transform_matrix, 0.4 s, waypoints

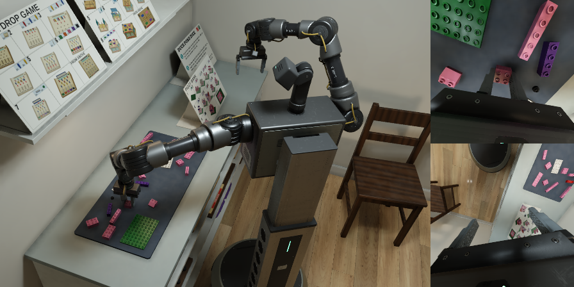R 453 61 1298, 0 0 -100, 0 100 0, 110. L 145 679 828, 0 0 -100, 40 92 0, 31. Base. Camera -1102 649 2266, 73 -21 -66, -22 -97 6
right matrix: -1.000 0.000 0.000 0.453 0.000 1.000 -0.001 0.061 0.000 -0.001 -1.000 1.298; gripper: 0.110
left matrix: -0.919 0.395 -0.004 0.145 0.395 0.919 -0.002 0.679 0.003 -0.004 -1.000 0.828; gripper: 0.031
base: 0.000 0.000 0.000

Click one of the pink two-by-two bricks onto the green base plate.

left matrix: -0.918 0.396 -0.005 0.144 0.396 0.918 -0.002 0.679 0.004 -0.004 -1.000 0.837; gripper: 0.000
